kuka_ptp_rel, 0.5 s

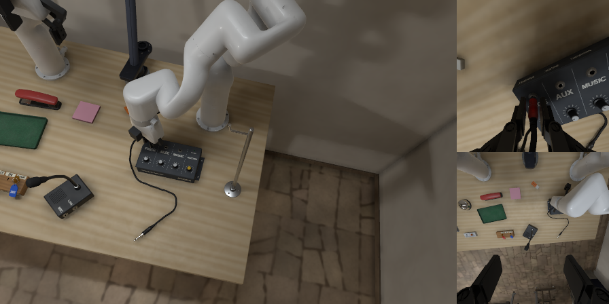R joints 55 18 -3 33 1 129 -127, 320 16 560, 0 0 -100, 0 100 0, 89. L joints 59 -30 -25 169 -19 40 -149, 264 171 85, 0 0 -100, 35 94 0, 21. Camera 706 487 1078, -44 -5 -90, -29 95 9

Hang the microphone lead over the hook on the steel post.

L: PTP_REL {A1 -0.01, A2 0.68, A3 -0.13, A4 0.28, A5 -0.21, A6 -1.19, A7 0.09}
L: GRIP(0.0)
